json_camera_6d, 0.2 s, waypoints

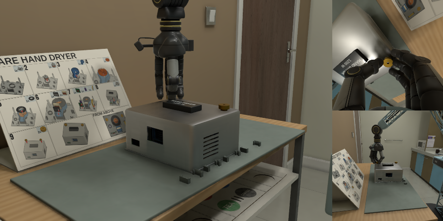R 14 -51 1019, 1 97 23, -10 -23 97, 23, tips 0 -23 175, 30 16 176, 0 23 178, -30 15 176. Camera 339, -1 -97 -24
{"arm": {"position": [0.014, -0.051, 1.019], "rotation": [-0.995, 0.032, -0.095, -0.100, -0.232, 0.968], "gripper": 0.023, "thumb": [0.000, -0.023, 0.175], "index": [0.030, 0.016, 0.176], "middle": [0.000, 0.023, 0.178], "ring": [-0.030, 0.015, 0.176]}}

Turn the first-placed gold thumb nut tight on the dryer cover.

{"arm": {"position": [0.014, -0.051, 1.020], "rotation": [-0.961, -0.057, 0.271, 0.277, -0.227, 0.934], "gripper": 0.008, "thumb": [0.000, -0.014, 0.171], "index": [0.030, 0.017, 0.176], "middle": [0.000, 0.013, 0.175], "ring": [-0.030, 0.015, 0.176]}}
